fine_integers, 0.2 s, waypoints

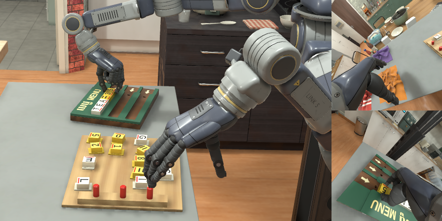R 506 -313 43, -2 1 -100, -94 33 2, 13, tips 15 27 124, 15 65 125, 6 45 63, -10 43 56, -22 41 51. L 428 549 249, 0 0 -100, -100 0 0, 96, tips 15 12 123, 21 -106 124, 4 -106 125, -13 -107 122, -28 -104 102. Base. Camera 596 1319 716, -15 -90 -41, -99 14 5
50553,-31281,4261,18129,-25542,-284,1320,1509,2698,12409,1513,6548,12541,648,4488,6311,-1041,4300,5584,-2199,4141,5115,42836,54856,24859,22206,-22196,-19,9600,1507,1199,12309,2109,-10566,12423,400,-10620,12530,-1253,-10690,12154,-2814,-10437,10222,0,0,0

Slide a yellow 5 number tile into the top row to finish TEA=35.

50617,-31147,4301,18142,-25554,-279,1527,1509,2498,12409,1513,6748,12541,644,4468,6330,-1016,4247,5592,-2147,4099,5155,42833,54868,24837,22204,-22194,-13,9600,1507,1199,12309,2109,-10566,12423,399,-10620,12530,-1253,-10690,12154,-2814,-10437,10222,-13,-11,1
